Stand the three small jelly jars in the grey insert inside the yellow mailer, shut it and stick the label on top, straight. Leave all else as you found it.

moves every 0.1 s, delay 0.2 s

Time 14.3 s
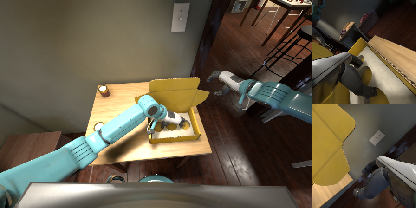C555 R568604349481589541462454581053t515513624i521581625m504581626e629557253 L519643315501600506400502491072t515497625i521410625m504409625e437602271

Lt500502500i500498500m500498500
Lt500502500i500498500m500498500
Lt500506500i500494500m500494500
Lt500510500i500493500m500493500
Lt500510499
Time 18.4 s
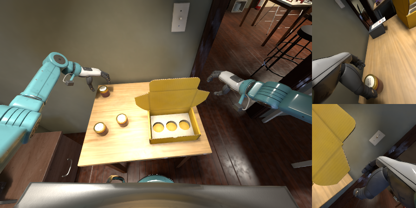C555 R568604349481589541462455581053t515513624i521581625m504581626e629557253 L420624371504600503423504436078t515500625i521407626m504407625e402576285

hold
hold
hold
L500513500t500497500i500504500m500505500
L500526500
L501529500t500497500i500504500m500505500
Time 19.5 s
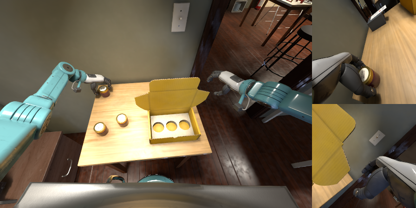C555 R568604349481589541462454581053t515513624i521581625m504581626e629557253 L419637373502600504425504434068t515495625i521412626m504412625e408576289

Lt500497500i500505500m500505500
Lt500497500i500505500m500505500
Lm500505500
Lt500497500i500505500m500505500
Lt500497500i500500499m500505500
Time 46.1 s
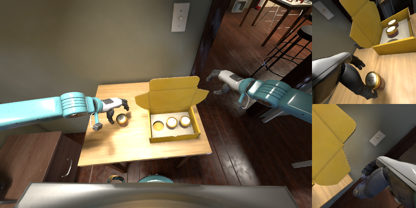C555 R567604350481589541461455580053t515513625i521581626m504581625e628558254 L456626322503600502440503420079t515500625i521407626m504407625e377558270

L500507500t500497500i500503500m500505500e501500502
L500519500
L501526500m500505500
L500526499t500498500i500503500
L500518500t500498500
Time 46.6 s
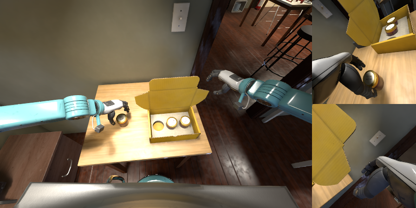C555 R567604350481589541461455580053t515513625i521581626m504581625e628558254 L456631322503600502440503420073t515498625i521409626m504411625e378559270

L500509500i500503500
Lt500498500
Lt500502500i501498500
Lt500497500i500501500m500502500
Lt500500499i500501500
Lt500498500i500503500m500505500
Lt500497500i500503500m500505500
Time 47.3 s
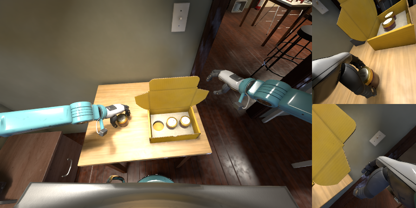C555 R567604350481589541461455580053t515513625i521581626m504581625e628558254 L456637322503600502440503420067t515495625i521412626m504413625e379563270

Lt500495500m500505500
Lt500496500i500503500m500505500
Lt500497500i500503500m500505500
Lt500496500i500504500m500501500
Li500504500m500499500
Lt500496500i500504500
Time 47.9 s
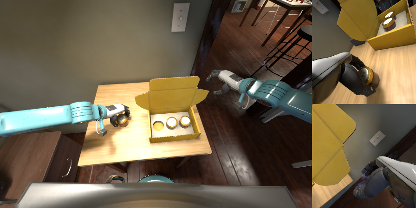C555 R567604350481589541461455580053t515513625i521581626m504581625e628558253 L456637322503600502440503420057t515490625i521417626m504420626e379563270

Lt500496500i500505500
Lt500496500i500505500
Lt500498499i500502499m500502499
Lt500492499i500505499m500504499
Lt501486498i500509498m500505499
Lt501484498i500510498m500505499
L500498500t501484497i500511498m500506499
L500495500t501484498
L500488500
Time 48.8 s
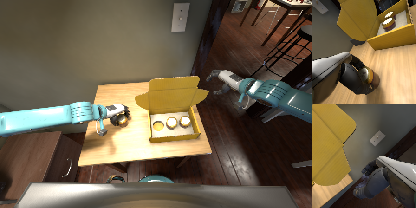C555 R567604350481589541461455580053t515513625i521581626m504581625e628558254 L456637322503600502440503420048t515485624i521423625m504422625e379563270

L500479501i499511499
L500478501
L500487500
hold
hold
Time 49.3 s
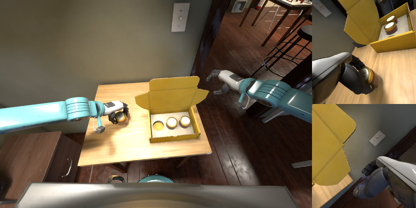C555 R567604350481589541461455580053t515513625i521581626m504581625e628558254 L456630322503600502440503420048t515485624i521423625m504422625e378560270

L509483489
L518468478500501500500
L528464471e503495508
L535471472e512502517
L542475481e524508529
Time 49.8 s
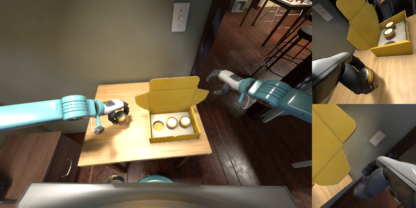C555 R567604350481589541461455580053t515513625i521581626m504581625e629558253 L459623318503600502439503421048t515485624i521423626m504422625e377559270

L547478492500499500500e535510537
L551485502500497500500e546512541
L554493509500496500500e553514539
L554503512500494500500e557517533
L550511513500492500500e555518524
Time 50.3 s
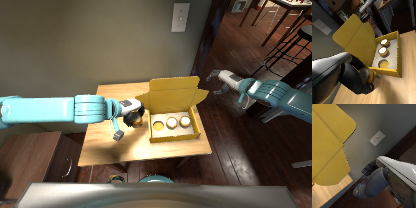C555 R567604350481589541461455580053t515513625i521581626m504581625e628558254 L481611310503600502441503420048t515485624i521423626m504422625e391562285

L536523509500493499500e541520511
L522532505501494499500e525521500
L509536502
L502533501
L499521500500500500500
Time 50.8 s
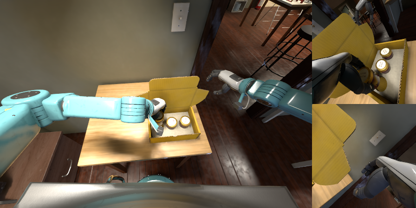C555 R567604350481589541461455580053t515513625i521581626m504581625e628558253 L503619315503600502451503413048t515485624i521423626m504422625e415572295

L499508499
hold
hold
L499499500
hold
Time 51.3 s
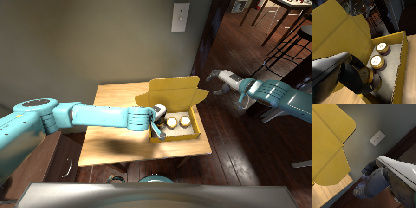C555 R567604350481589541461455580053t515513625i521581626m504581625e628558254 L503628315503600502451504413048t515485624i521423626m504422625e416577292

hold
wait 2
L499503501499500501500
L499507501498500502500
L500509500
L501508500
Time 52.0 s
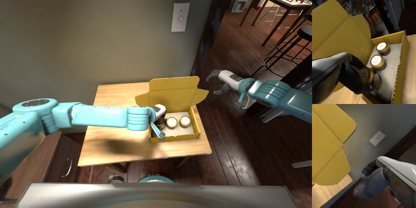C555 R567604350481589541461455580053t515513625i521581626m504581625e628558254 L503629316502600502451503413048t515485624i521423626m504422625e416577292

L500508500
L499506500
L499504500
L499501500500500501500
hold
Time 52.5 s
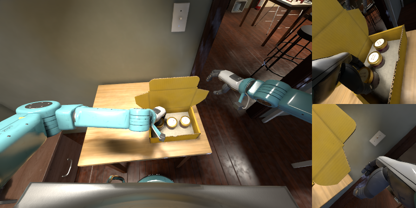C555 R567604350481589541461455580053t515513625i521581626m504581625e628558254 L503633316501600501451501413048t515485624i521423626m504422625e417578291

L500499500500500501500
hold
hold
L500503500500500499500
L501506500
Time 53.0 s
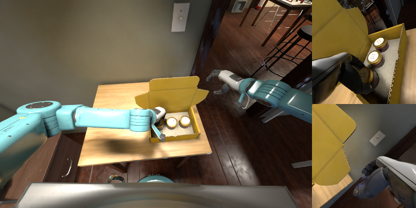C555 R567604350481589541461455580053t515513625i521581626m504581625e628558254 L503634316500600501451500413048t515485624i521423626m504422625e417578291

L500507500500500499500
L500505500t500488498i500508498m500504499
L500502500t500496500i500503500m500501500
Lt500501500i500499500m500499500
Lt500501500i500498500m500498500
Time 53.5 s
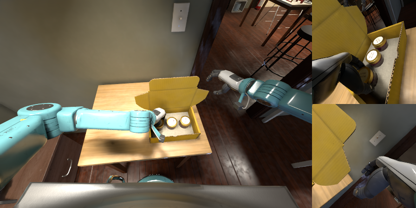C555 R567604350481589541461455580053t515513625i521581626m504581625e628558254 L503636316501600501451501413048t515485624i521423625m504422625e417580290

Lt500501500i500498500m500498500
Lt500502500i500497500m500497500
Lt500505500i500494500m500494500
Lt500507500i500492500m500493500
Lt500505500
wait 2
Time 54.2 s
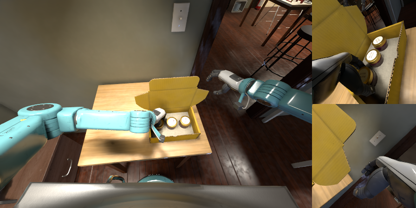C555 R567604350481589541461455580053t515513625i521581626m504581625e628558254 L503636316501600501451501413061t515492624i521416625m504415625e417580290

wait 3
L500497500
L499482500501499499500e497490505
L495466498502499498500t500497500i500503500m500503500
L481463494506497496500t500495500i500505500m500505500
L466471489509496493500t500495500
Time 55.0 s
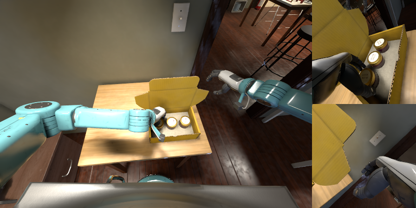C555 R567604350481589541461455580053t515513625i521581626m504581625e628558254 L503632316502600502452502412066t515494624i521413625m504413625e416579291

L454482487510494491500t500499500i500501500m500500501
L449490489511494490500t500495500i500503500m500501500e443494462
L448496494511494491500t500499500i500502500
L448500500510494492500t500496500i500503500m500502500
L452498511510494493500t500501500i500501500
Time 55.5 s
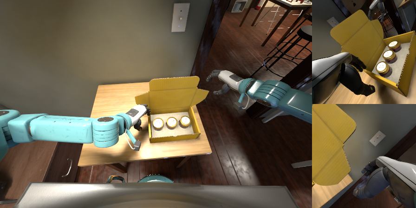C555 R567604350481589541461455580053t515513625i521581626m504581625e628558254 L483620311515597519461524411056t515488625i521418625m504417625e395574281

L458493521509494494500t500501500i500499500
L472484532508494496500t500501500i500499500e485482489
L486477539507494499500e497487506
L498473541506495502500e508493519
L505474539505495504500e513496525
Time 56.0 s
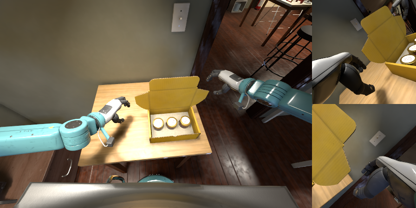C555 R567604350481589541461455580053t515513625i521581626m504581625e629558254 L463615322522590536474541413054t515488625i521419625m504419625e377566264

L508480533504495505500
L509486525502496506500
L506493513501497504500
L503497505
hold
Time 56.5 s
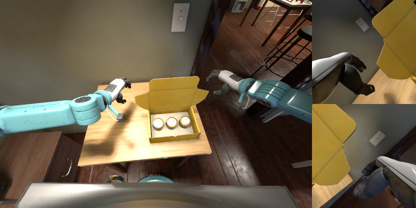C555 R567604350481589541461455580053t515513625i521581626m504581625e628558254 L466604339512589544477545414054t515488625i521419625m504419625e383564275

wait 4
L500501500
hold
hold
hold
R490503500 L510502501
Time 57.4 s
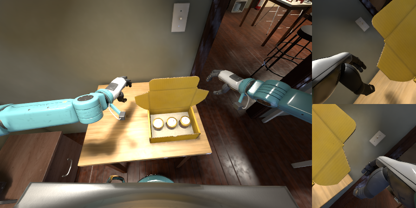C555 R567604350481589541461455580053t515513625i521581626m504581625e628558254 L466604340511589544478545414054t515488625i521419625m504419625e385565277

R480505499 L519504503
R478504499 L522504504
R482501499 L519502503
R486500494 L514500497e511503509
R491500489 L510500491
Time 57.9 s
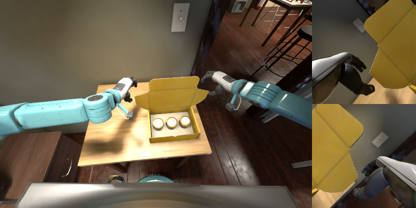C555 R560606349481589541461455580053t515513625i521581626m504581625e626562255 L473606341511589544478545414054t515488625i521419625m504419625e390568280

R494500486 L508500487
R496500485 L507500486
R496501485 L507500486
R495501485t502500500 L508501486
R493501485e502499495 L510501486t504499500
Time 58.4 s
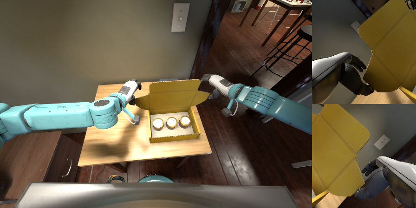C555 R557606343481589541461455580054t513512624i521581626m504581625e626564254 L478606336511589544478545414055t513488624i521419625m504419625e394570283

R491501485t505501500 L511501487t506499500
R490501486t507502500 L512501488t508498500
R490501487t509502501 L513501488t509497501
R489501488498499502500t509503501 L513501490499501498500t509496501
R488501490497497503500 L513500493498503497500t508496501e506501504
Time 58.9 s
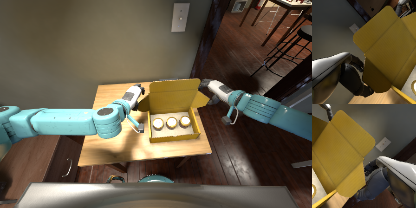C555 R554606336481589541461455580055t511511624i521581626m504581625e627564251 L482606329511589544478545414056t512490624i521419625m504419625e397573283

R488501493495495505500t506503500 L513499495496506494500t506496500
R488499495492492507500 L513498498494508492500
R488498497490489508500t503502500 L511498501492510490500
R488498499489488509500t502502500 L511498502491512489500t502498500
R492498501490489509500t501502500 L507498503492511490500
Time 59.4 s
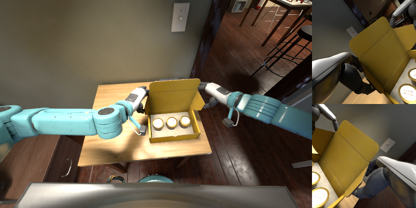C555 R548606332471591531457459580054t518512625i521581626m504581625e628562251 L489606326523590536473542413054t518487625i521419625m504419625e398573284

R493498501492490508500e499481516 L506498502493510491500t501498500
R494498501493492506500t501503499e498481516 L505498501494509492500
R496498501493492506500t501503499i500500499e497489513 L504498501494508492500t500498500
R497498501493492506500e496501508 L503499501494508492500i501500500
R497499501493492506500t501502500 L503499501494508493500
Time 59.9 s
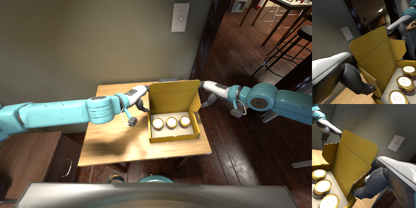C555 R544606331455589510448465578054t516512624i521581626m504581625e628553259 L493606326543589518464535414054t517488625i521419625m504419625e392569282

R496499501492491507500 L503499501493509492500
R496499501490489508500 L504500501492511490500t502498499
R496499500489488509500i500500501 L503500501492512489500i499500500
R496499499490488510500 L503499499493511489500
R498501494499492507500 L503500494500508492500t502498500
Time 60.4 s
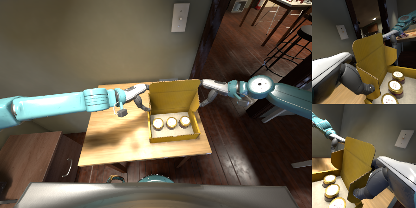C555 R542605331444582488439469573054t515512624i521581625m504581625e625558263 L495605326557582499454531417054t515487624i522419625m504419625e389563282

R500503487510496504500 L503503487510504497500
R502506481517499502500 L503506481517501501500
R502509479519500502500t502503501 L502508480519500502500
R502511481520500502500 L501510481520500502500i501501500
R502513482520500502500i501498500 L501512482520500502500
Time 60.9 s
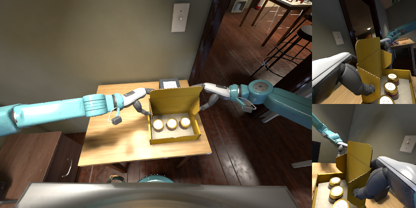C555 R541606326438578490435456562055t516512624i521582626m504581625e624564260 L496607321563578502449543426055t516488624i520418625m504419625e387567278

R503514482519500502500t500502500e501520469 L500514483520499502500t501498501
R503516483519500502500e496527467 L500516483520499502500
R502517484520500502500t499501500e490533465 L500517485521499502500i500502500
R502518486520500502500i500497499e484535464 L501517486521499502500t500499500
R502519487519500502500e478537465 L500518488520499502500i500503500
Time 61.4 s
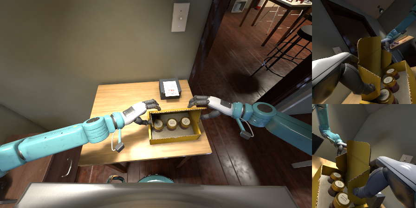C555 R543612318435574517437435543053t517513625i522582626m504581625e625572245 L496612313561574529447565446054t516487625i521418625m504419625e387584261

R503520489519500502500t499500499 L500519489520499502500t499499500
R507508494514500500500e484519479 L494511492513500499500
R512489500506500498500t499499499i499499500m500501500e499501491 L486497496504502494500
R509474505499498493500t500493500i499506500m500507500 L484487499497503489500
R502469506496496488500t500487501i500513501m500512500 L486485499495504487500t500501500
